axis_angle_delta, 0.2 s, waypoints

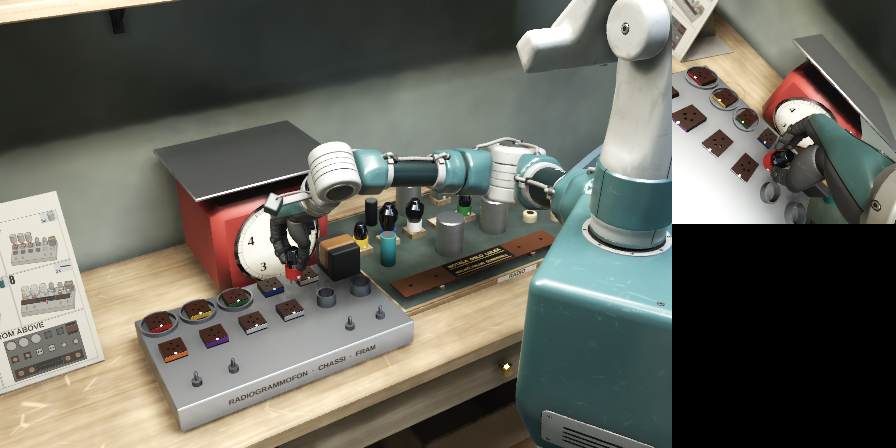R 585 -199 144, 0 0 -100, 94 -35 0, 22, tips 15 25 124, 24 61 125, 7 62 125, -10 43 56, -22 42 51. Base. Camera -2 627 779, 45 -75 -49, -86 -50 -3

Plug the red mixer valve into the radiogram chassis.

position: 3.6 4.6 -0.3; rotation: -0.12 -0.99 0.08 0.3; gripper: 0.6; thumb: 0.1 1.4 -0.3; index: -0.1 -0.6 -0.2; middle: 0.0 -0.6 -0.3; ring: 0.0 0.0 0.0; little: 0.1 -0.1 0.1
